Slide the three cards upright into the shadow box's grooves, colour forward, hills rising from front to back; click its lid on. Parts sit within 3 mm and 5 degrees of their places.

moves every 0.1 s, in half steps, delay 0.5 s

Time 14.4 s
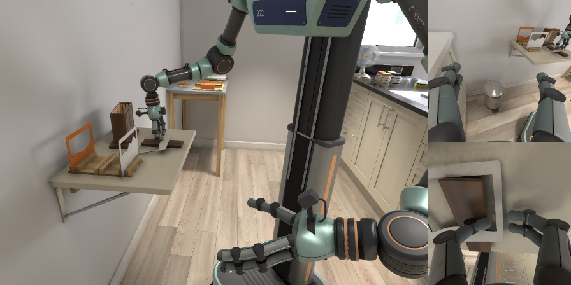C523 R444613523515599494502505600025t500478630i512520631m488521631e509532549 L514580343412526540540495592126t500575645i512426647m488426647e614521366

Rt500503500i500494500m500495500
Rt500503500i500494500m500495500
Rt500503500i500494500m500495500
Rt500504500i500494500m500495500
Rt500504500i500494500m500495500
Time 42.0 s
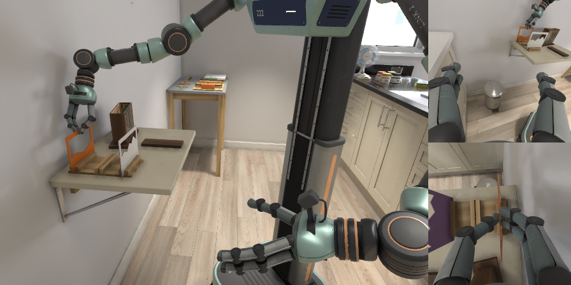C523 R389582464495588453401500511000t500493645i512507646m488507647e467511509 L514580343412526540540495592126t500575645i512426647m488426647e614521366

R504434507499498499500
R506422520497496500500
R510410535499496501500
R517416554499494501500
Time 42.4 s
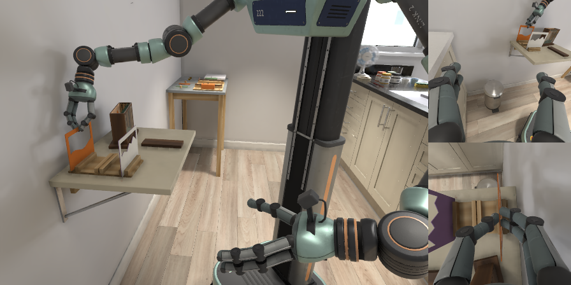C523 R389578464495588453401500511000t500493645i512507646m488507647e468512510 L514580343412526540540495592126t500575645i512426647m488426647e614521366

R520422571497492503500
R524438583497492503500
R527452592497492500500
R526464596497490500500
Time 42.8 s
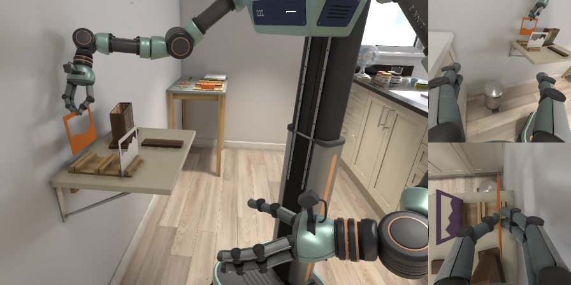C523 R390564467495588453400499509000t500493645i512508647m488507647e469514513 L515580343412526540540495592126t500575645i512426647m488426647e614521366

R526472599497490503500
R528480599497492503500
R530486600497492500500
R530492603497492500500
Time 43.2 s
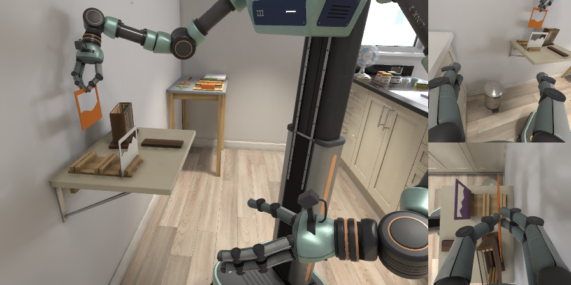C523 R394549482496587452400497504000t500493645i512508647m488507647e471515528 L515580343412526540540495592126t500575645i512426647m488426647e614521366

R528498599499494501500
R526502588499496501500
R520504562
R513504535
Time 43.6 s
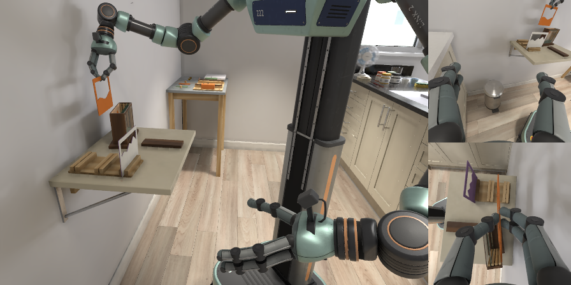C523 R400543503498586450400496498000t500493645i512508647m488507647e476512548 L514580343412526540540495592126t500575645i512426647m488426647e614521366

R506500514
hold
hold
hold
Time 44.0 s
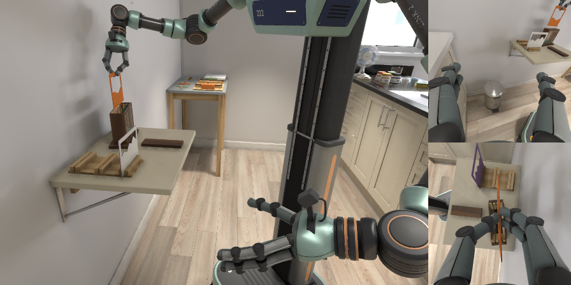C523 R405543523499586449400495494000t500493645i512508647m488507647e483503567 L515580343412526540540495592126t500575645i512426647m488426647e614521366

hold
R503504500501496504500
R501510499500492506500
R503512497499494504500
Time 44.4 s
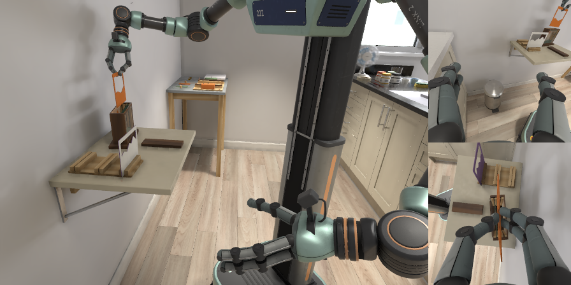C523 R406544526499586448400495494000t500493645i512508647m488507647e484501570 L514580343412526540540495592126t500575645i512426647m488426647e614521366

R501510499
R503510500
R503510500
R503508503
R503506506
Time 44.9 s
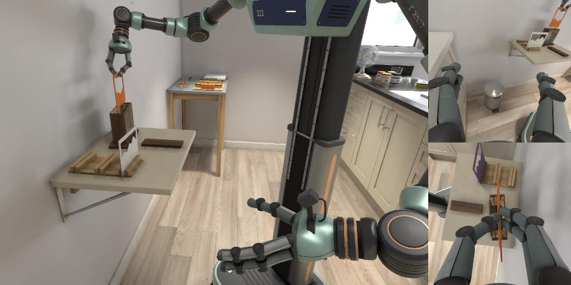C523 R406545526499586449401493491000t500493645i512508647m488507647e484501570 L514580343412526540540495592126t500575645i512426647m488426647e614521366

R503510503501500501500t500510495i500492496
R503520500504500501500
R503536494506500500500
R503552489507500501500
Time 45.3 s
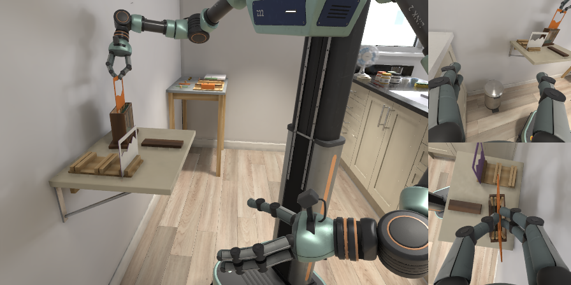C523 R406548525499586448401492490000t500493645i512508647m488507647e485502569 L514580343412526540540495592126t500575645i512426647m488426647e614521366

R503568492
R503578497
R503574500
R501558501
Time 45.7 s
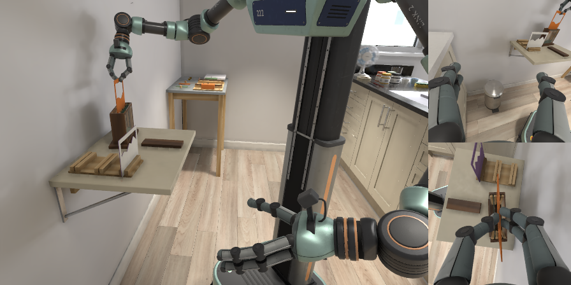C523 R406551526498586450401492490000t500493645i512507646m488507647e485504569 L514580343412526540540495592126t500575645i512426647m488426647e614521366

R501540501
R501522501
hold
R503500500
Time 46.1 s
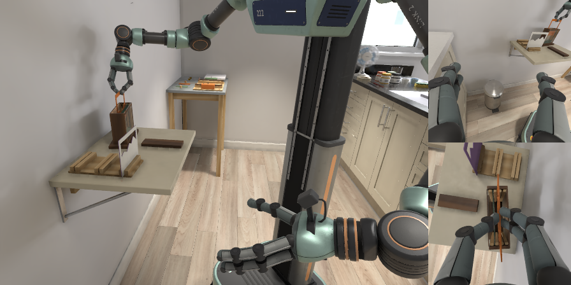C523 R406565524498588452401492490000t500493645i512508646m488506647e486511563 L514580343412526540540495592126t500575645i512426647m488426647e614521366

hold
hold
R503496500t500507497i500494497m500492496
R503494500t500502499i500498499m500497499
